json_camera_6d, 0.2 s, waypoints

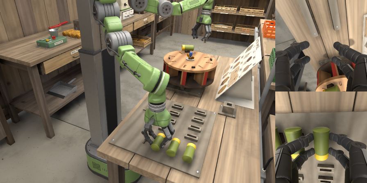R 80 188 792, 8 88 48, -89 -15 42, 27, tips 18 -20 146, 18 22 146, -18 22 146, -18 -21 146. L 428 -371 1418, -11 90 43, 70 37 -61, 50, tips 18 33 147, 18 -33 147, -18 -33 146, -18 33 147. Base. Camera 1414, 1 -86 -52
{"right": {"position": [0.080, 0.188, 0.792], "rotation": [-0.440, 0.461, -0.771, -0.894, -0.148, 0.422], "gripper": 0.027, "thumb": [0.018, -0.020, 0.146], "index": [0.018, 0.022, 0.146], "middle": [-0.018, 0.022, 0.146], "ring": [-0.018, -0.021, 0.146]}, "left": {"position": [0.428, -0.371, 1.418], "rotation": [0.710, -0.233, 0.664, 0.696, 0.374, -0.613], "gripper": 0.050, "thumb": [0.018, 0.033, 0.147], "index": [0.018, -0.033, 0.147], "middle": [-0.018, -0.033, 0.146], "ring": [-0.018, 0.033, 0.147]}, "base": [0.000, 0.000, 0.000]}

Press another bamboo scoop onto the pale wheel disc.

{"right": {"position": [0.081, 0.186, 0.792], "rotation": [-0.440, 0.461, -0.770, -0.894, -0.148, 0.422], "gripper": 0.012, "thumb": [0.018, -0.020, 0.145], "index": [0.018, 0.023, 0.146], "middle": [-0.018, 0.022, 0.146], "ring": [-0.018, -0.020, 0.145]}, "left": {"position": [0.428, -0.371, 1.418], "rotation": [0.710, -0.234, 0.664, 0.696, 0.374, -0.613], "gripper": 0.050, "thumb": [0.018, 0.033, 0.147], "index": [0.018, -0.033, 0.147], "middle": [-0.018, -0.032, 0.146], "ring": [-0.018, 0.033, 0.147]}, "base": [0.000, 0.000, 0.000]}
